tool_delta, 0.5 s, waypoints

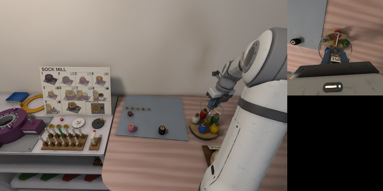R 361 522 522, -3 99 10, 97 0 23, 28. Base. Camera 721, 0 65 76, 100 0 0

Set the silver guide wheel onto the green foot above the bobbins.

R488499545500500500495
